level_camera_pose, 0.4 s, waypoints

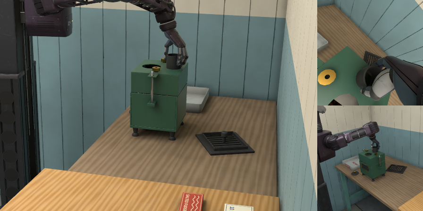R 59 393 1830, -30 95 7, 93 31 -21, 50, tips 14 19 104, 18 81 105, 3 81 105, -11 72 102, -23 71 92. Base. Camera 683, 1 30 95, 100 -3 0
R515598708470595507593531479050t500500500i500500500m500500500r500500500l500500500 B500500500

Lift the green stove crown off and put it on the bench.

R515595708468594507592533479035t506549468i499462495m501478497r501496500l500502500
